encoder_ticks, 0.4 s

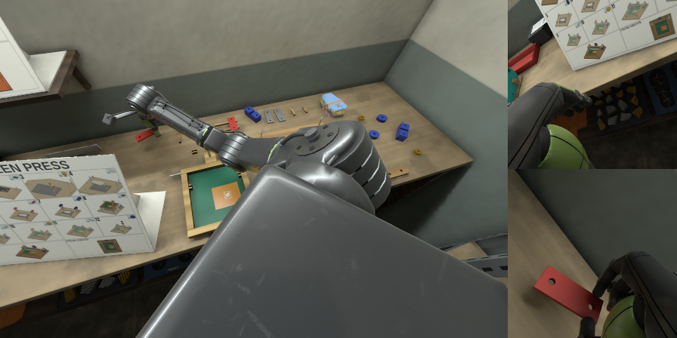R joints 43 15 -16 71 6 -77 27, 649 -278 860, 0 0 -100, 95 -32 0, 15, tips 18 25 107, 17 66 108, 7 45 63, -10 41 57, -22 42 52. L joints -15 52 37 133 74 -89 -5, 331 359 968, -1 -1 -100, -91 42 0, 96, tips 15 12 123, 21 -106 124, 4 -106 125, -13 -107 122, -28 -104 102. Torso joints 426. Base. Head -57 57. Camera 60 -56 1381, 29 -45 -84, -84 -54 0
2539,2223,1871,2852,2116,1175,2356,15,18,25,107,17,66,108,7,45,63,-10,41,57,-22,42,52,1874,2638,2464,3557,2892,1039,1995,96,15,12,123,21,-106,124,4,-106,125,-13,-107,122,-28,-104,102,426,0,0,2048,1397,2701

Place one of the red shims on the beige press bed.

2387,2393,1955,3098,2369,1124,2161,0,18,37,102,20,53,102,7,45,63,-10,42,56,-22,42,50,1874,2638,2462,3556,2890,1040,1994,96,15,12,123,21,-106,124,4,-106,125,-13,-107,122,-28,-104,102,427,0,0,2048,1397,2699
